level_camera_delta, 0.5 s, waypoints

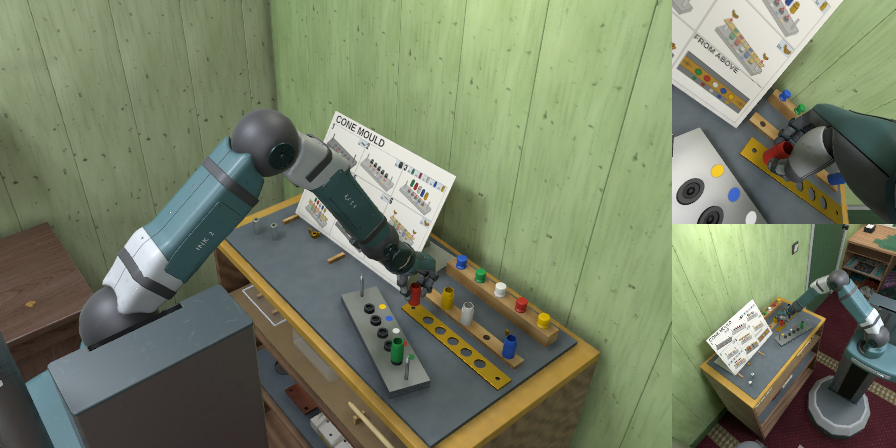R 156 969 1036, 1 100 1, 83 -1 56, 18, tips 16 30 124, 24 63 125, 6 62 125. Base. Camera 1918, -1 60 80, 100 1 0

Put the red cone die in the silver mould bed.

R446500403499511501485t501516495i498490497m500492497 B500500500
